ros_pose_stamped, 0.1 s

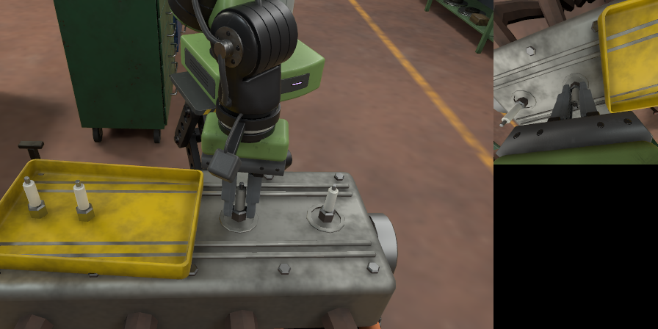R 490 -235 27, 0 0 -100, -51 -86 0, 18. Camera 818 -421 398, -67 39 -63, 45 89 7
pose: {position: {x: 0.4905, y: -0.2350, z: 0.0275}, orientation: {x: -0.965, y: 0.263, z: 0.000, w: 0.001}}
gripper: {position: 0.0182}

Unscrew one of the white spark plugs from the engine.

pose: {position: {x: 0.4900, y: -0.2353, z: 0.0283}, orientation: {x: -0.965, y: 0.264, z: 0.000, w: 0.000}}
gripper: {position: 0.0298}
